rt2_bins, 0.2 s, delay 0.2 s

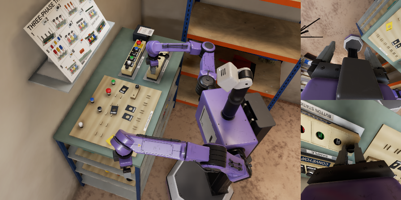R 305 -565 87, -1 0 -100, -5 100 0, 23. L 564 160 320, 0 0 -100, 0 -100 0, 94. Base. Camera 568 611 1397, -13 -58 -81, -98 18 3

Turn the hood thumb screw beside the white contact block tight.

0 128 128 128 128 128 46 215 128 128 128 128 128 128 0 128 128 128
